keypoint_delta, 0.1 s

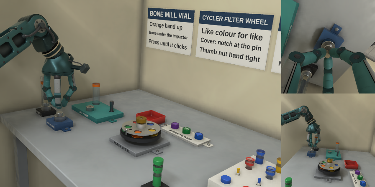R -237 304 890, 0 100 0, -76 0 -65, 8, tips 0 -13 152, 10 6 152, -10 6 152. Camera 1230, 1 28 96, 100 -5 0

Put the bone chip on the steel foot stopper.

R499503499495500495507500505t500512494i485491490m516491490
